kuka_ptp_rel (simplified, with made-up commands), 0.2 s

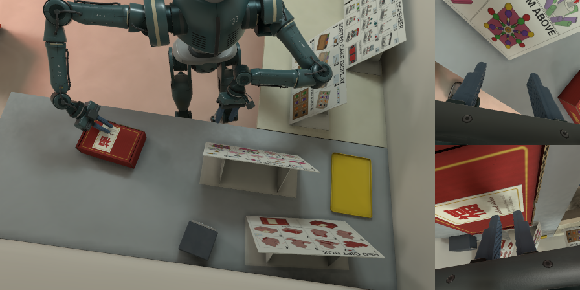R joints 15 106 -56 94 -16 53 65, 333 -467 97, 32 62 -72, -90 43 -3, 17. L joints 78 30 -85 129 -125 81 112, 385 7 158, 40 -31 -87, 16 -91 39, 56. Torso joints 452. Base. Camera 905 -206 1313, -33 13 -93, 17 98 8

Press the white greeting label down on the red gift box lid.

R: PTP_REL {A1 -0.21, A2 -0.57, A3 -0.46, A4 0.07, A5 0.03, A6 -0.80, A7 -0.64}
L: PTP_REL {A1 -0.02, A2 0.23, A3 0.02, A4 0.32, A5 -0.08, A6 -0.01, A7 0.09}
